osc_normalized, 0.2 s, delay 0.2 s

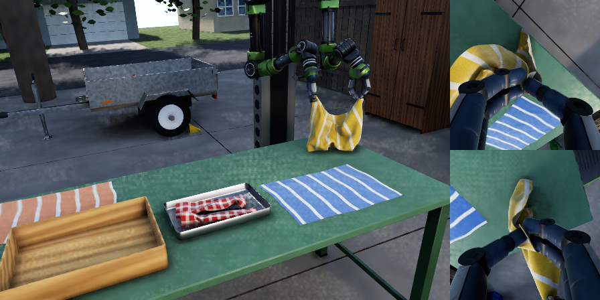R 461 -127 260, 9 11 -99, -90 44 -3, 0, tips 0 -5 142, 12 6 145, -12 7 145. L 515 91 253, 9 0 -100, 81 58 7, 0, tips 0 6 142, 12 -7 144, -12 -7 144. Base. Camera 1743 -1084 673, -86 33 -39, 38 92 -5

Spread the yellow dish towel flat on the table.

[0.039, -0.124, 0.111, -0.028, -0.093, 0.020, 0.99, 0.000, 0.000, 0.000, 0.000, 0.000, 0.000, 0.000, 0.000, 0.000, -0.021, 0.030, 0.115, -0.002, -0.086, 0.029, 1.00, 0.000, 0.000, 0.000, 0.000, 0.000, 0.000, 0.000, 0.000, 0.000, 0.000, 0.000, 0.000]
